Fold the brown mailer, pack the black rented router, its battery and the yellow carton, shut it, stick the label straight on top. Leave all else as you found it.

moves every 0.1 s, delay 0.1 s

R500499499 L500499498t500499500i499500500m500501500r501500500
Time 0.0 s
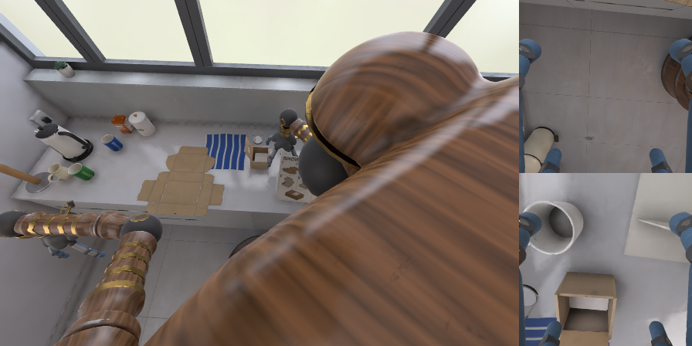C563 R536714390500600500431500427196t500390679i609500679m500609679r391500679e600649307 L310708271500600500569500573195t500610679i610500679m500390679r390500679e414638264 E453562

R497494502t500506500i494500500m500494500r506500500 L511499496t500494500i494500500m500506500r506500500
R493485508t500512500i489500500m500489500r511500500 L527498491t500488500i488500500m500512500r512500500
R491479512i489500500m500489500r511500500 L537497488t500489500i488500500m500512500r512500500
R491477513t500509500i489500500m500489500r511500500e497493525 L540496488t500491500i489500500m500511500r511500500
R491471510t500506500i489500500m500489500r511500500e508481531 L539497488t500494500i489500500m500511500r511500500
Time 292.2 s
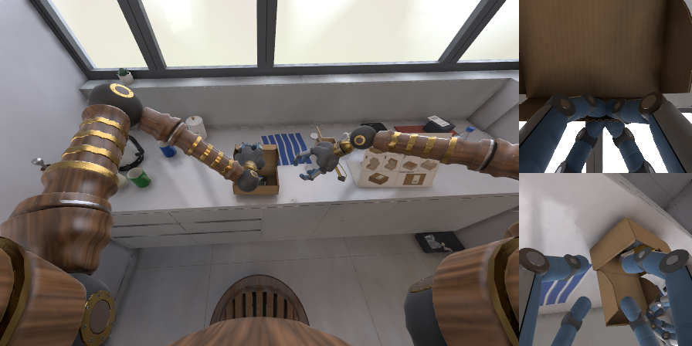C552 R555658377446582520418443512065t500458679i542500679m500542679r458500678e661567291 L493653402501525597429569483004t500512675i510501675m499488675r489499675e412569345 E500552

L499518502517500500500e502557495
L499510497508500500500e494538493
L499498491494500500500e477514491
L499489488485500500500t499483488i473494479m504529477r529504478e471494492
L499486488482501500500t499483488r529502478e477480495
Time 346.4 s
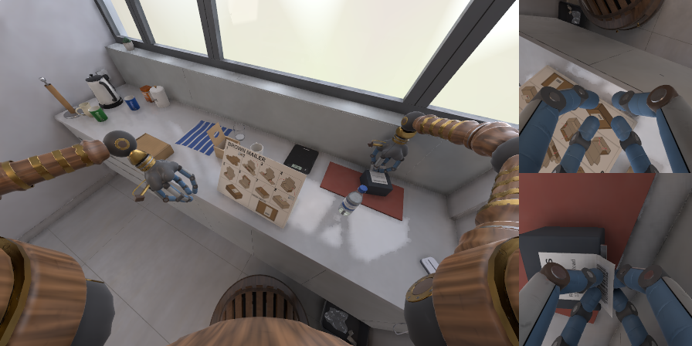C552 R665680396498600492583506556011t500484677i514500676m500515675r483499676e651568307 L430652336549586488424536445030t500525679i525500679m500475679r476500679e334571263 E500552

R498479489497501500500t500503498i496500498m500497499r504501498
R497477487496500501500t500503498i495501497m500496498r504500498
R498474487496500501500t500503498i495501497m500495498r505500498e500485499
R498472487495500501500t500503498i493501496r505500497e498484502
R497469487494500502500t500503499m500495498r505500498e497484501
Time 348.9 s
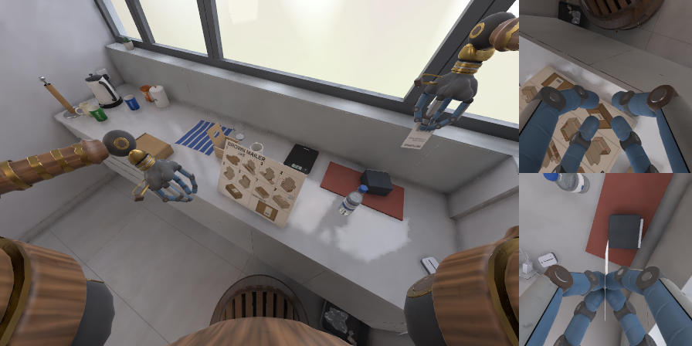C552 R663603384495597478583516554004t500488676i511499675m500511675r487500674e649524297 L430651336549586488424536445030t500525679i525500679m500475679r476500679e334570263 E500552

R500500498
hold
Rt500502498
B500501500
B500504499
B500508498
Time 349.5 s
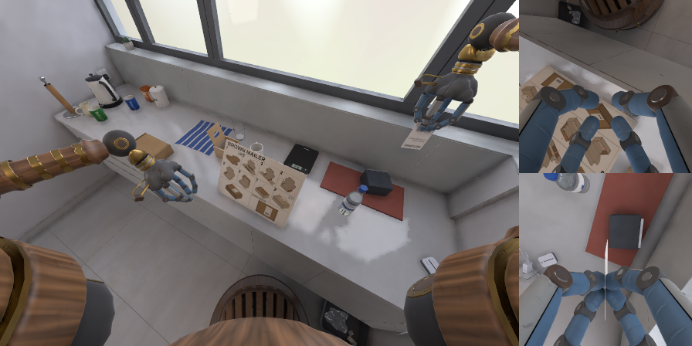C552 R663604384495597478583516554005t500487676i511499675m500511675r487500674e648524296 L430651336549586488424535445030t500525679i525500679m500475679r476500679e333570263 E500552

B501512497
B501516496
B501520494
B501524493
B502528492
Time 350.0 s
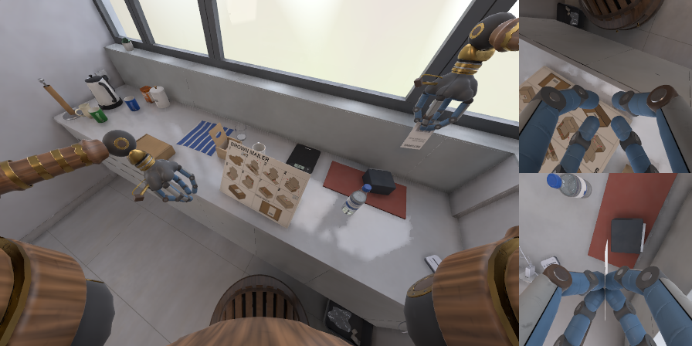C552 R663604384495597478583517554005t500487676i511499675m500511675r487500674e647524296 L430651336549586488424535445030t500525679i525500679m500475679r476500679e332570263 E500552

B502532491
B502536490
B502539490
B502543489
B503546487
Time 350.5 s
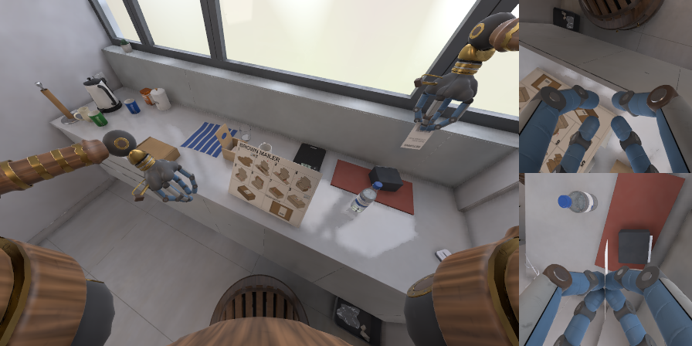C552 R663604384495597478583517554005t500487676i511499675m500511675r487500674e648524296 L430651336549586488424535445030t500525679i525500679m500475679r476500679e333570263 E500552

B503549486
B503552486
B503555485
Ri495499497 B504557484
Rt500502499 B504560484
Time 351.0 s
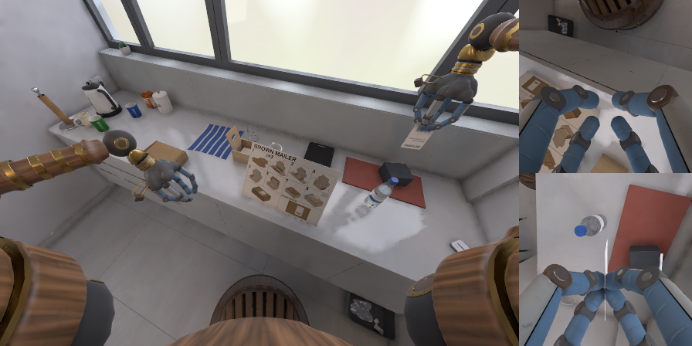C552 R663604384495597478583516554005t500487676i511499675m500511675r487500674e649524297 L430651336549586488424535445030t500525679i525500679m500475679r476500679e333570263 E500552

B504562483
B504564482
B504566482
B504568482
B504569481
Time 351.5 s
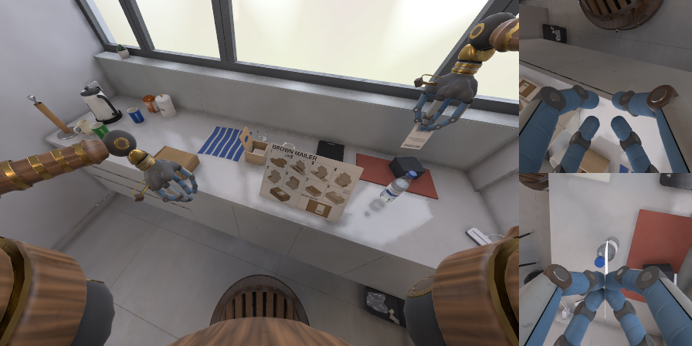C552 R663604384495597478583516554005t500487676i511499675m500511675r487500674e649524297 L430651336549586488424535445030t500525679i525500679m500475679r476500679e333570263 E500552

B504570481
R499499499 B505571481
B505572481
B505573480
B505573480
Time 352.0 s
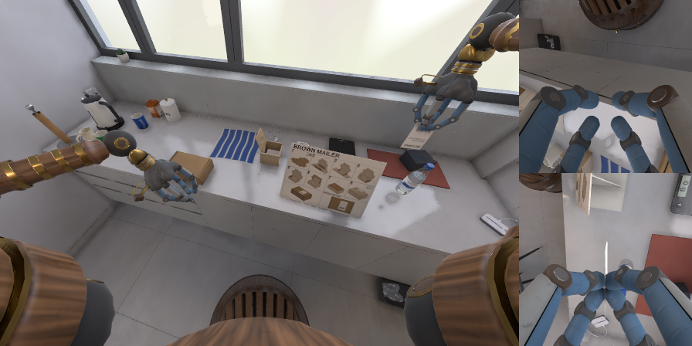C552 R663604384495597478583516554005t500487676i511499675m500511675r487500674e645524296 L430651336549586488424535445030t500525679i525500679m500475679r476500679e330570265 E500552

B505572480
B504572480
B504572480
B505571481
B505570481
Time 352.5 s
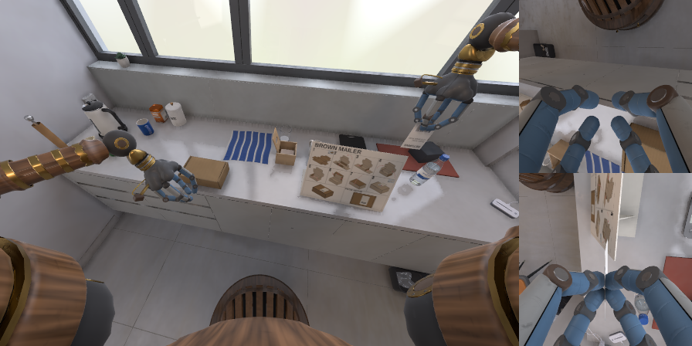C552 R663603384495597478583516554005t500487676i511499675m500511675r487500674e646524296 L430651336549586488424536445030t500525679i525500679m500475679r476500679e330570265 E500552

Ri495498497 B504569481
B504567481
B504565482
B504564483
B504562483
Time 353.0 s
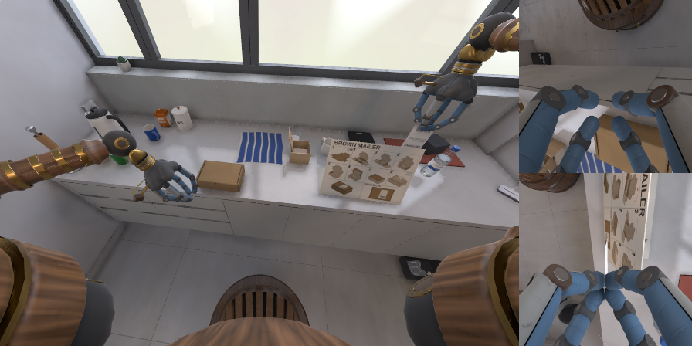C552 R663603384495597478583516554005t500487676i511499675m500511675r487500674e646524296 L430651336549586488424536445030t500525679i525500679m500475679r476500679e331570264 E500552

B504560484
B504557484
B503554485
B503552486
B503549487
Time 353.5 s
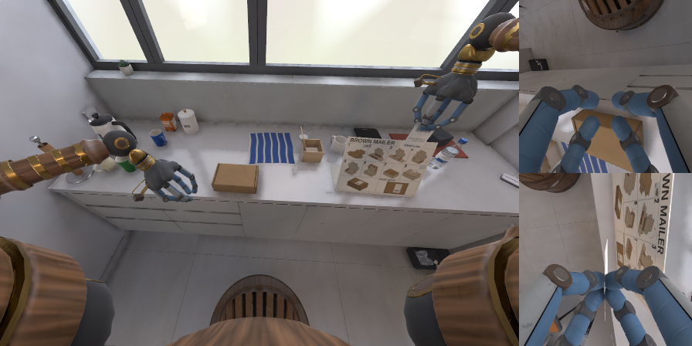C552 R663603384495597478583516554005t500487676i511499675m500511675r487500674e647524296 L431652336549586488424536445030t500525679i525500679m500475679r476500679e331570264 E500552

B503545487
B502542488
B502539490
B502535491
B502531491
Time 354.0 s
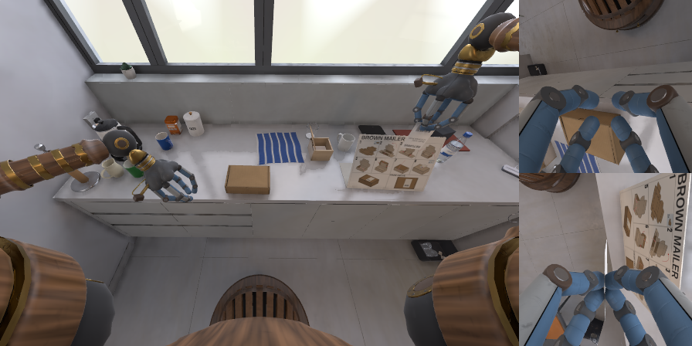C552 R663603384495597478583516554005t500487676i511499675m500511675r487500674e648524296 L431652336549586488424536445030t500525679i525500679m500475679r476500679e332570264 E500552

B502528492
B501524494
B501519495
B501515496
B501512497
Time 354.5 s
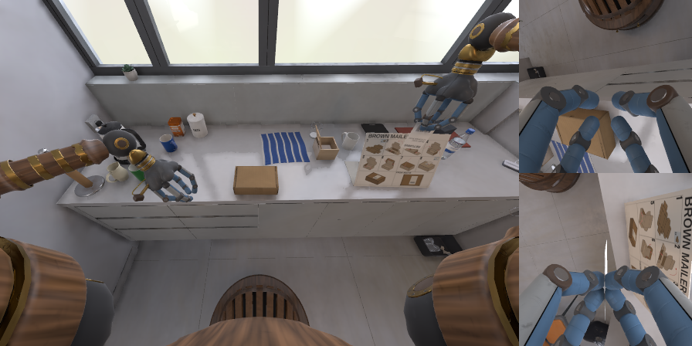C552 R663603384495597478583516554005t500487676i511499675m500511675r487500674e649524296 L431652336549586488424536445030t500525679i525500679m500475679r476500679e334570263 E500552

B500508498
hold
hold
hold
hold
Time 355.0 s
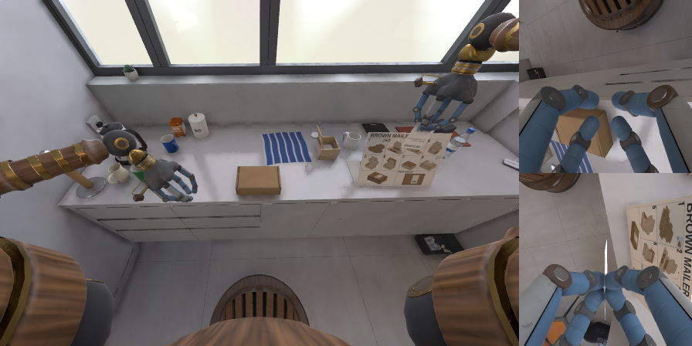C552 R663603384495597478583516554005t500487676i511499675m500511675r487500674e649524296 L430651336549586488424536445030t500525679i525500679m500475679r476500679e334570263 E500552

hold
hold
R485499501498492499500
R471500503497485499500
R465501505496482498500t500503499m501495497e486497516
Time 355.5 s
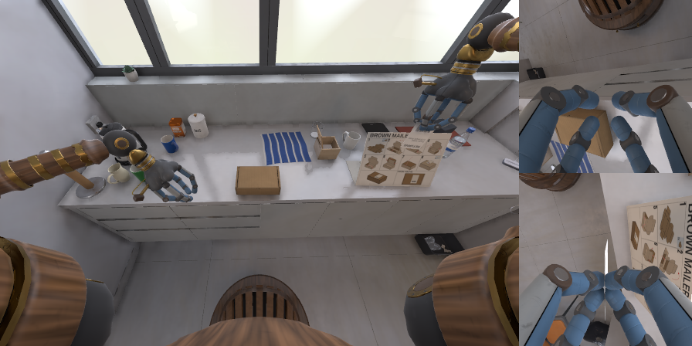C552 R657604385498597475576517562005t500487676i511499675m500511675r487500674e647523298 L430651336549586488424535445030t500525679i525500679m500475679r476500679e333570263 E500552

R465501504496482498500r502502499e485496517
R465501504496482499500m500496498e486498516
R466501503496482499500e486500517
R467501503496482499500e485500517
R467501504496482499500e484500517
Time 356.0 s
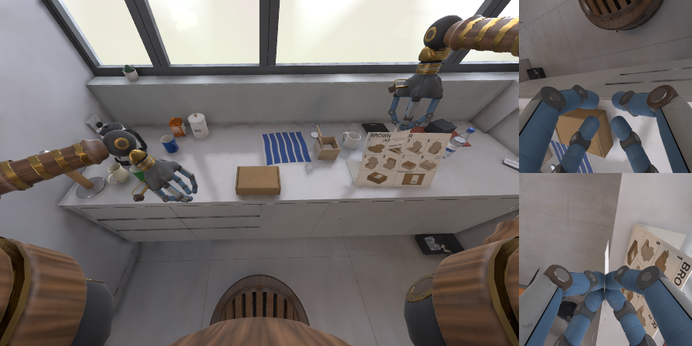C552 R641605387510595470554520582004t500487676i511499675m500511675r487500675e640520305 L430652336549586488424536445030t500525679i525500679m500475679r476500679e334570263 E500552

R466501504496482499500m500495497r503501498e484501518
R466501504496483499500m500496498e484502517
R467501504496483499500e483502517
R467501504496482499500r502502499e482501517
R467501503497482498500i495499497m500495497r503502498e482501517
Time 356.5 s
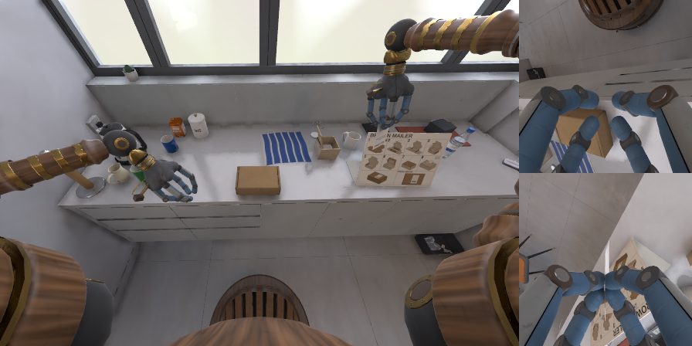C552 R623606390523592468524526594004t500487676i511499675m500511675r487500674e632519313 L431652336549586488424536445030t500525679i525500679m500475679r476500679e334570263 E500552

R466502503497482498500e482502516
R467502503497482499500m500496498r502501499e481502517
R467503503497483499500m501495497r503501499
R468507502498483497500t501504498i493499496m501494496r505501498
R469510501499482496500t501503498i495499497m501495497r503502498
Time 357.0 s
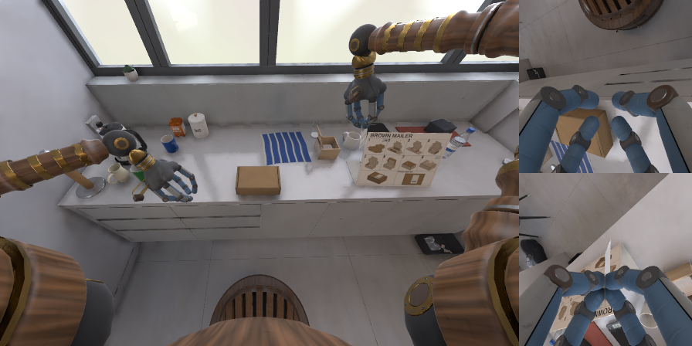C552 R605607392536589473492532595004t500487676i511499675m500511675r487500675e623519320 L431652336549586488424536445030t500525679i525500679m500475679r476500679e334570263 E500552

R469511501499482496500m500497498r502502499e487512515
R470512501500482496500m500496497r503501498e489515515
R470513501500482496500t501502499m500496498r502501499
R470512500500482496500t501503498m500495497r503501498
R469511500500482496500t501502499m500496498r502501499
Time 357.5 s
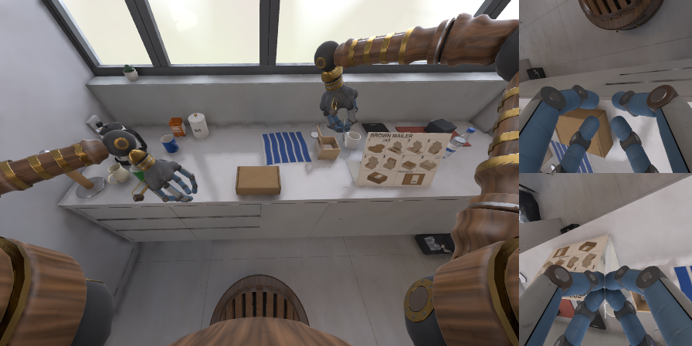C552 R588614394550585487463535586004t500487676i511499675m500511675r487500675e616523327 L431651336549586488424536445030t500525679i525500679m500475679r476500679e334570263 E500552

R469511501500482496500t501503498m500495497r503501498e480504513
R470512501500482497500t501502499m500496498r502501499e479502512
R470512500500483497500t501503498i494499497m500494497r504501498
R471511500500483496500t501504498i492499496m500493496r505501497
R471511501500482496500t501506497i491499495m500491495r507501496
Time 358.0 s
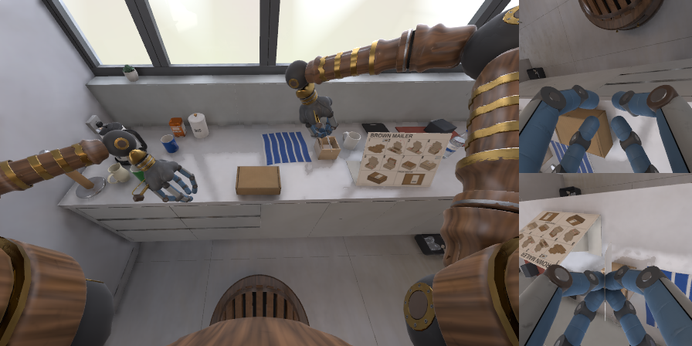C552 R571621396558581506439539569004t500487676i511499675m500511675r487500675e606525333 L431652336549586488424536445030t500525679i525500679m500475679r476500679e334570263 E500552

R471512501500482496500t501504498i492499496m501493496r505501497
R470512500500482496500t501505497i491499494m501491495r507501496e479505510
R470512500500482496500t501505497e479504509
R471511500500482497500t501505497e486513510
R472512500501482497500t501505497e493521510
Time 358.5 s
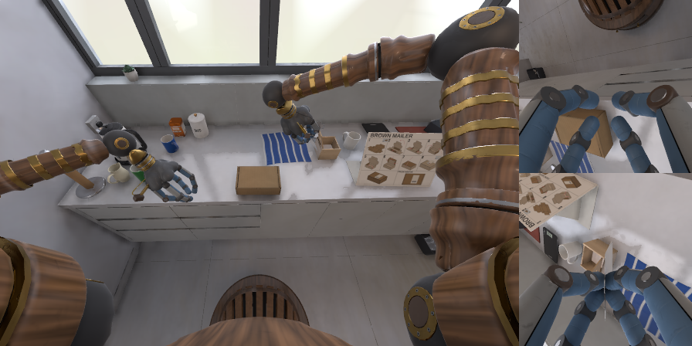C552 R554627398559576526423545544003t500488676i511499675m500511674r488500674e596528338 L431651336549586488424536445030t500525679i525500679m500475679r476500679e334570263 E500552

R472513499502482497500
R473514497503482498500
R472515495504482498500 L502499502
R473516495504482498500 L511502517
R474517495504482498500t501503498i493499496m501494496r504501498e488506505 L520506534
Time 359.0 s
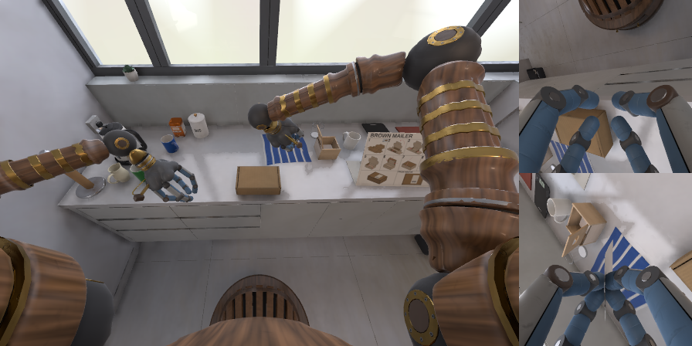C552 R538635398551571548415549518003t500488676i511499675m500511674r488500674e590535342 L432652338549586488424536445030t500525679i525500679m500475679r476500679e335571267 E500552

R475518495504482499500t501505497i492499495m501493495r505501497e488506505 L524508543500501500500e517509551
R475517495504482499500t501505497i491499495m501492495r506501497e488508505 L524507544e521508550
R475516494504482499500t501505497e489509505 L524506542e522508546
R474516493504481499500t501505497e489510505 L524506541501500500500e523509545
R474516493504481498500t501505497 L524506541e526511542
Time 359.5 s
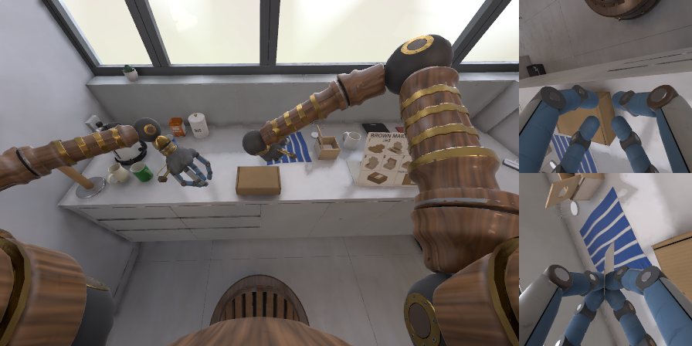C552 R521646396531565570415552489003t500488676i511499675m500511674r488500674e583538344 L445657363549586486424535446030t500525679i525500679m500475679r476500679e347576292 E500552

R475516495504482498500t501505497 L523507542501501501500e528509541
R474517495504482499500 L523507543e531507541
R475517495503482499500e499522505 L524507543e532509539
R475517495503482499500e506529504 L524507542502500500500e534510536
R478515495504483499500 L522506539e532508531
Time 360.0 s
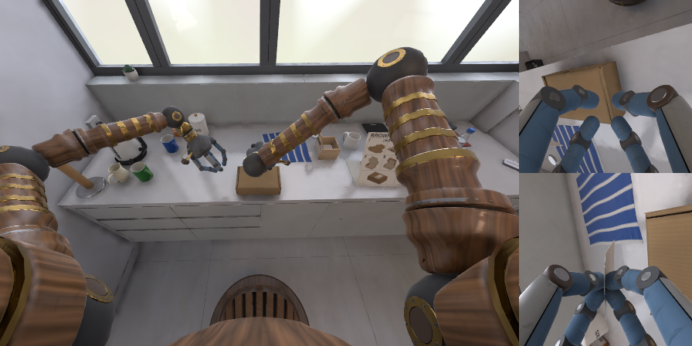C552 R506654394510560579424556467003t500488676i511499675m500511674r488500674e580547346 L457660385549586485423535447030t500525679i525500679m500475679r476500679e364580314 E500552

R487509496503489500500 L514502523
R496502498501496500500 L504500506
Rt501504498i493499496m501494497r503501498 L499499499
Rt501502499i495499497m500497498r501501499
Rt501502499
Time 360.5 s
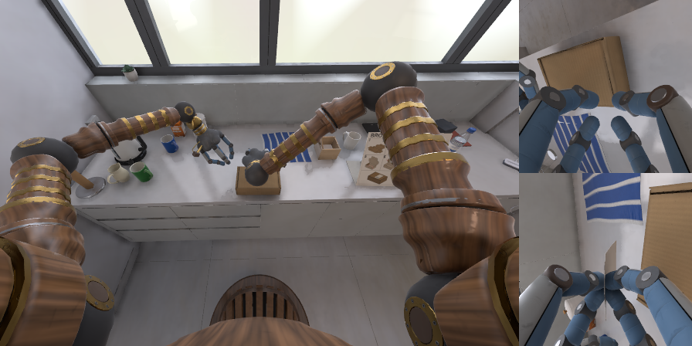C552 R501658393500557582429558459004t500488676i511499675m500511675r488500675e580550347 L461662393549586487423536448030t500525679i525500679m500475679r476500679e368581318 E500552

Rt501502498
R502499500t501502498 L502499500
R503499501 L503499500
R503499501t501503499
Rt501503499
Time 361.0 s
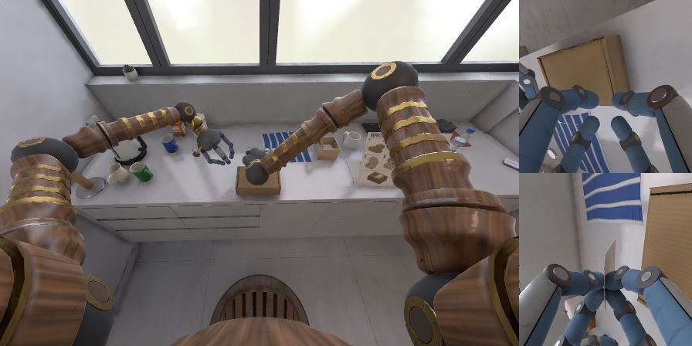C552 R501658394500558582429558459005t500487676i511499675m500511674r487500674e580549346 L461662394549586487423536448030t500525679i525500679m500475679r476500679e368581318 E500552

Rt501503499
Rt501503498
Rt501503498
R501503497t501503498
R502510493t501502499
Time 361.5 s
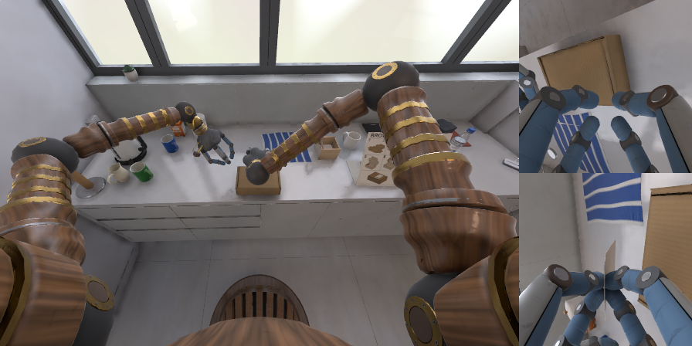C552 R502658394500558582429558459004t500487676i511499675m500511674r487500674e580550347 L461662394549586487423536448030t500525679i525500679m500475679r476500679e368581318 E500552

R502514491
R501515491
R502514492t501503499e501521501 L507500500500505500500
R502513491t501503498e509527501 L517502501499513499500
R502512489t501503498e508526500 L525505502499517499500
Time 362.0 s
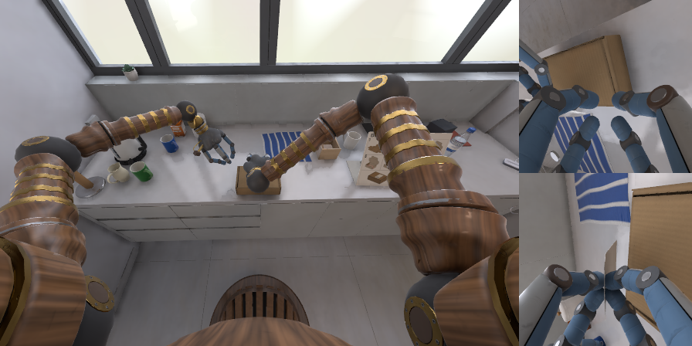C552 R502666389500558582429558459004t500487676i511499675m500511674r487500675e582560348 L465663394548586482419536455030t500525679i525500679m500475679r476500679e373583322 E500552

R502511487t501502498 L526505503499518499500
R501512486501500500500t501503499m500495498r503501499 L525506502499519499500t500499500i499500500
R500509487502500500500t501503499m500496498r502501499 L524503502500518499500
R500512487503500500500t501503499 L525505501499518499500e545505524
R501513489504500500500t501503499 L525505502499518499500e548501524
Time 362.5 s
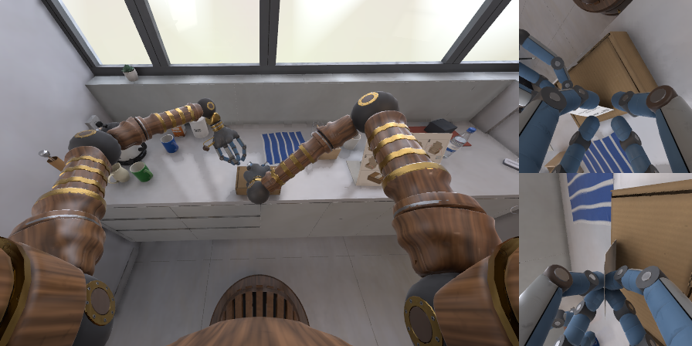C552 R502673383500555583429559461004t500487676i511499675m500511675r487500675e580569348 L478666395541584464409538485029t500524679i524500679m500475679r476500679e393586334 E500552

R501514490503500500500t501502499 L526505503500518499500
R501514491503500500500t501502499e498524498 L526505502500518500500
R501515491503500500500t501502498e506531496 L527508500500516500500
R501515491503500500500t501503498r503502498e506529496 L529513499500513500500
R501510494t501503498 L529517497500508500500
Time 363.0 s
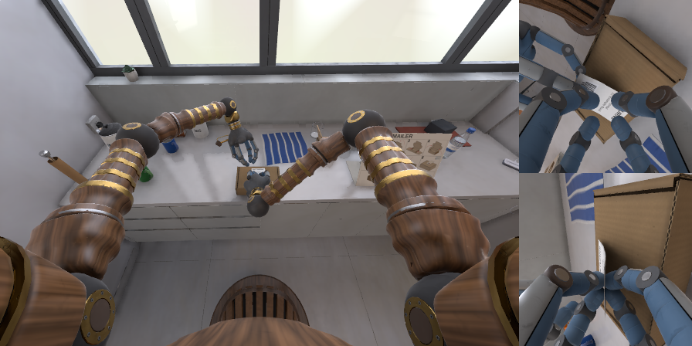C552 R502681378500551586429561464004t500487676i511499675m500511675r487500675e579582346 L493672396529582451410540514029t500524679i524500679m500475679r476500679e417588343 E500552

R500504497t501503499i496499498r502501499 L527518495
Rt501503499 L521517495
Rt501503498 L516516495
Rt501502498i495499497 L510514496
Rt501502498 L504511497
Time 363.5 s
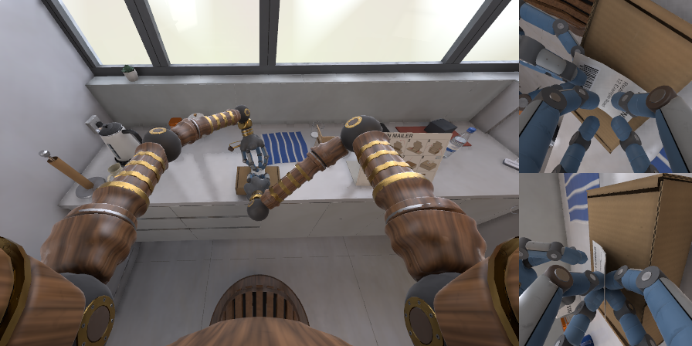C552 R502682378500550586429561464004t500487676i511499675m500511675r487500675e579584346 L502680395528582451410540515029t500524679i524500679m500475679r476500679e428594344 E500552

Rt501503499 L501509498
Rt501503499 L500508499
Rt501503499 L500506498
Rt501503499 Lt500503501
Rt501503499 L501504498t500504502
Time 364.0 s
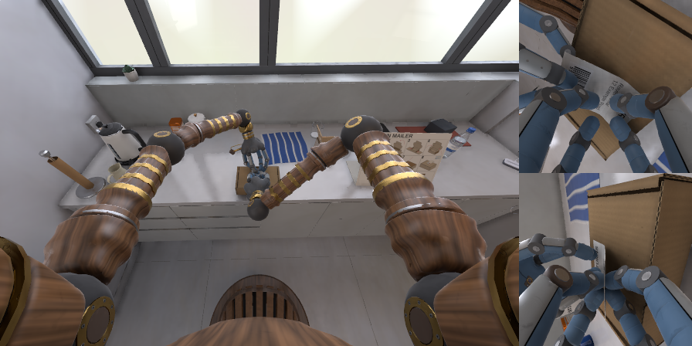C552 R502682378500550586429561464004t500487676i511499675m500511675r487500675e579584346 L502684395528583451410540515026t500521677i524500679m500475679r477498678e429596343 E500552

Rt501503498 L501506498t500505503r498502501
Rt501503498r502502499 L501508498t500506503
Rt501503497m500495497r503502498 L501509497t500508504r496503502e509503500
Rt501503498 L501511497t500510505r495504503
Rt501504497i493499496m500494496r505501497 L501512497t500511506r494505503
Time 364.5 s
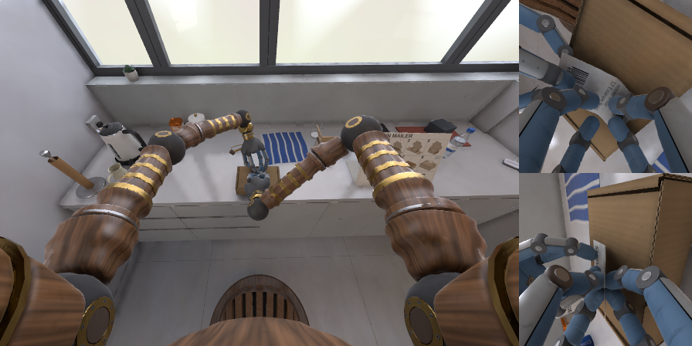C552 R502682379500550586429561465004t500487676i511499675m500511675r487500675e579584347 L502685396528583452410540515023t500518675i524500679m500475679r480497676e430596344 E500552

Rt501506497i491500495m500492495r506501496 L501513497t500513507r492506504
Rt501506497r507501496 Lt500515507r491507504
Rt501507497i490500495m500491495 Lt500517508r490508505
Rt501506496r507502496 Lt500519509r489509506
Rt501506496i490499494 Lt500520509r488510506
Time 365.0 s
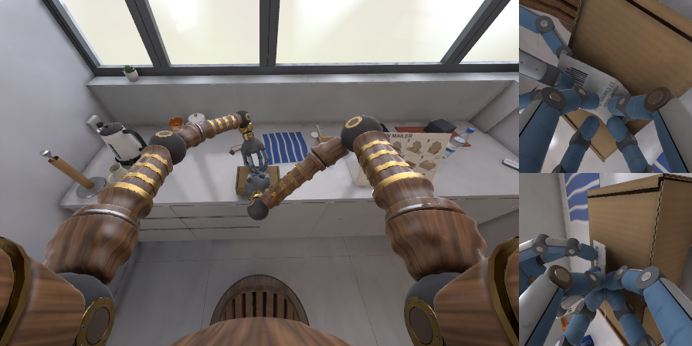C552 R502682379500550586429561465003t500488676i511499676m500511675r488500674e579584347 L502685396528583452410540515022t500517675i524500679m500475679r481496677e430596345 E500552

Rt501506496 Lt500522510r487511506
Rt501506496 Lt500523510r486511506
Rt501506496 Lt500524510r485511506
Rt501506497 Lt500525510r484512506
Rt501503499i496500498m500496498r503501499 Lt500526510r483512506
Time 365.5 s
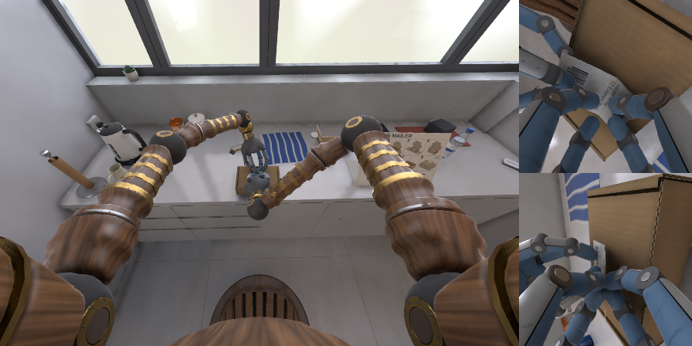C552 R502682379500550586429561465003t500488676i511499676m500511675r488500674e579584347 L502684396528583452410540516024t500519676i524500679m500475679r480499677e431596345 E500552

Rt500499500i501500500m500501500r499500500 Lt500527510r482512507
R500498498 Lt500528510r481512507
R500498496t500501500i499500500m500499500r501500500 Lt500528510r480511507
R501498495t500500499i499500499m500499499r500500499 Lt500528510r479511507
R501498495 Lt500528510r478511507
R501498495t500493500i505499498m499505499r494500500 Lt500529510
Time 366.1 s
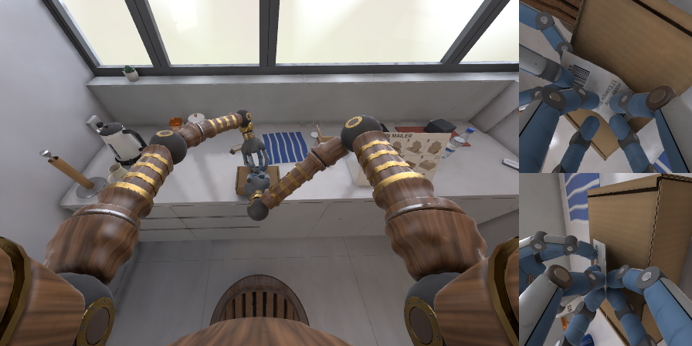C552 R502682378500550586429561464007t500487676i513500677m500513676r487500674e579584347 L502684396528583452410540516026t500521676i524500679m500475679r480500677e431596345 E500552

R500499494t500491502i510499500m500509501r491500503 Lr477510507
R500499493t500491503i513499501m499512502r491500504 Lr476510507
R499498492t500494502i512499502m499512502 Lt500528510r475509508
R498497490i506500502m497510501r496500502 Lt500528510
R497496487500499501500t500498501i500500502m496507501 Lr474508508
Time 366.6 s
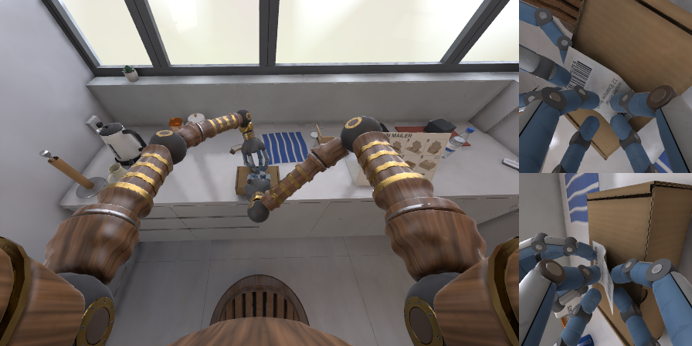C552 R502681376501550587429561465029t500477678i526499677m503525679r478500678e579585347 L502684396528583452410540516027t500522677i524500679m500475679r479502677e430596345 E500552

R496496483r498500501
R496496479m496501499 Lr473508509
R496495475m497497498 Lr472507509
R496495471m498494496 Lr471507509
R500496485m501495499 Lt500528510r471507509
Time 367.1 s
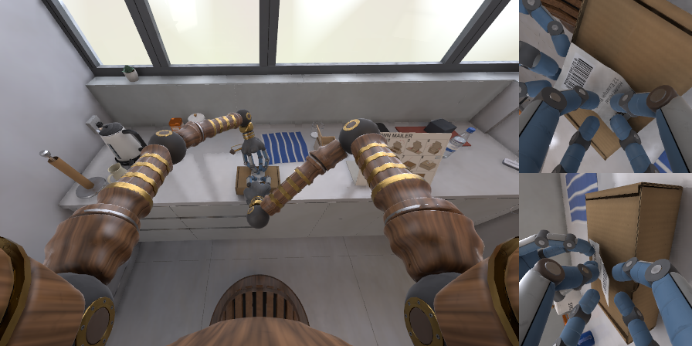C552 R502679367500550587429561465035t500475679i525499679m498530679r476500679e578587347 L503684396528583452410540516027t500522677i524500679m500475679r479501677e430596345 E500552

R500500496m502495499 Lr470506509
Re498497501
Rm501498500 Lr469506509
Lt500528511r468506510
R504499502499496499500 Lr467505510
